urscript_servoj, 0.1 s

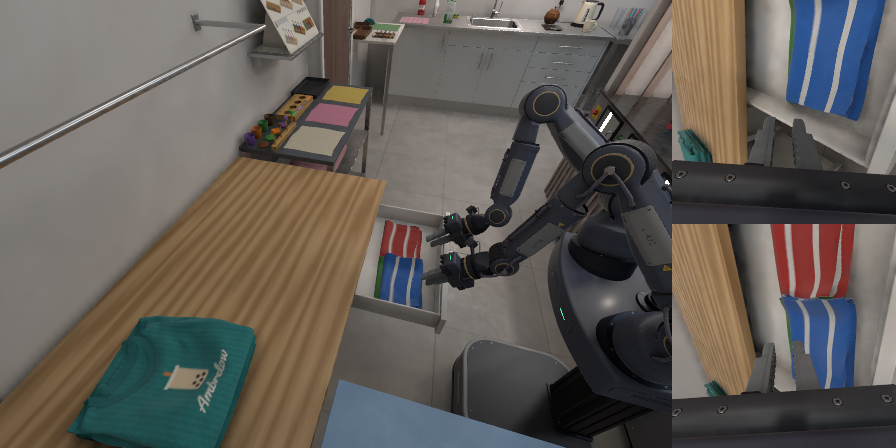R joints 9 54 8 123 15 -47 -123, 515 -159 877, 73 7 -68, -68 0 -73, 17. L joints -53 71 -30 112 36 -29 94, 517 6 877, 73 0 -68, -68 0 -73, 17. Torso joints 583. Base. Camera 623 625 1650, 21 -69 -69, -96 -29 0
servoj([0.1587, 0.9339, 0.1410, 2.1514, 0.2636, -0.8147, -2.1461]) # right
rq_move(215) # right
servoj([-0.9281, 1.2411, -0.5272, 1.9506, 0.6284, -0.4990, 1.6331]) # left
rq_move(215) # left
set_torso([0.583])
set_base([0.000, 0.000, 0.0000])

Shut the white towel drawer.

servoj([0.1909, 0.9130, 0.1327, 2.1950, 0.2196, -0.8327, -2.1318]) # right
rq_move(255) # right
servoj([-0.9045, 1.2166, -0.5226, 1.9766, 0.5950, -0.5169, 1.6372]) # left
set_base([0.000, 0.000, 0.0001])
